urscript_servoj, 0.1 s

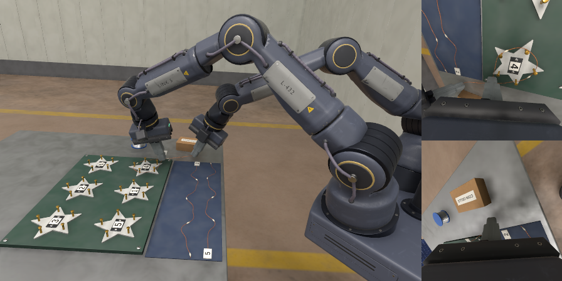R joints -52 77 -6 54 -26 42 128, 527 288 871, 41 20 -89, -80 -39 -45, 0. L joints 11 47 -30 64 24 72 101, 546 402 883, 4 -34 -94, 63 74 -24, 0. Torso joints 488. Camera -129 753 1277, 71 -57 -41, -61 -79 5
servoj([-0.8999, 1.3366, -0.1083, 0.9353, -0.4495, 0.7398, 2.2381]) # right
rq_move(255) # right
servoj([0.1982, 0.8195, -0.5265, 1.1200, 0.4193, 1.2620, 1.7611]) # left
rq_move(255) # left
set_torso([0.488])

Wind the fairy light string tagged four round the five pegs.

servoj([-0.8998, 1.3615, -0.1030, 0.8846, -0.4446, 0.7648, 2.2288]) # right
servoj([0.1802, 0.8133, -0.5465, 1.1440, 0.4687, 1.1876, 1.8850]) # left
